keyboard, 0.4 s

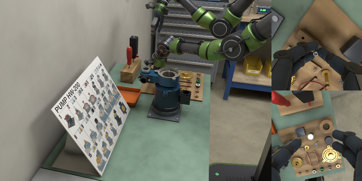R 113 476 1417, -16 98 6, 41 1 91, 54, tips 0 -37 146, 12 35 147, -12 35 147. L 125 691 1241, -3 100 -4, -34 3 94, 1, tips 0 10 145, 12 -6 146, -12 -11 147. Base. Camera 740, 1 52 85, 100 -2 0

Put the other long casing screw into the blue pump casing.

L> d1 r77 s35 q4 x1
